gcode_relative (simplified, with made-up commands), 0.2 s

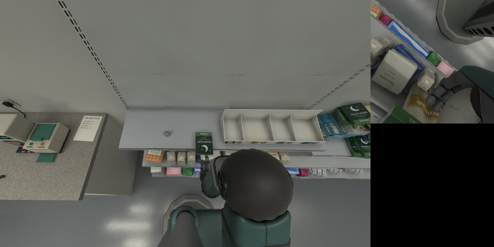R 50 424 120, 3 93 -37, -10 -37 -92, 36, tips 15 21 125, 21 72 125, 4 72 126. Base. Head 90 62. Camera -60 237 890, 0 47 -88, 100 0 0

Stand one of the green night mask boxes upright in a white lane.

G91 G1 X0.9 Y17.6 Z1.0 A0.0 B0.0 C0.0 S36.4
